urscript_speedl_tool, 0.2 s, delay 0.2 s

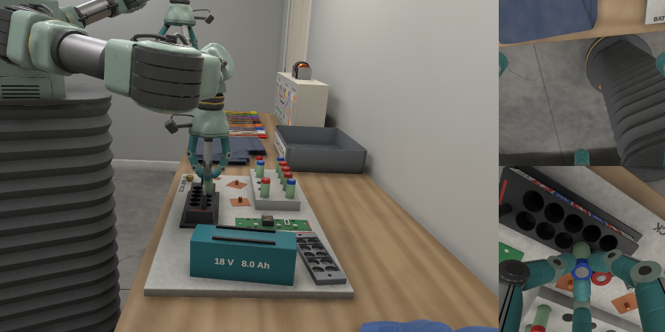R -77 285 821, -1 100 0, -6 0 100, 14, tips 0 -15 145, 13 7 145, -14 8 145. L -212 48 1219, 0 100 0, 47 0 -88, 142, tips 0 82 147, 71 -41 147, -71 -41 147. Base. Camera 379, 2 30 95, 100 -6 0

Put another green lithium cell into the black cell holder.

speedl(in_tool([0.005, -0.002, 0.004, 0.00, 0.00, 0.00]), a=5) # right
rq_move(221) # right
set_thumb([0.000, -0.020, 0.008]) # right
set_index([0.023, 0.011, 0.007]) # right
set_middle([-0.023, 0.011, 0.007]) # right
speedl(in_tool([0.000, 0.000, 0.000, 0.00, 0.00, 0.00]), a=5) # left
rq_move(0) # left
set_thumb([0.000, 0.000, 0.000]) # left
set_index([0.000, 0.000, 0.000]) # left
set_middle([0.000, 0.000, 0.000]) # left
set_base([0.000, 0.000, 0.00])
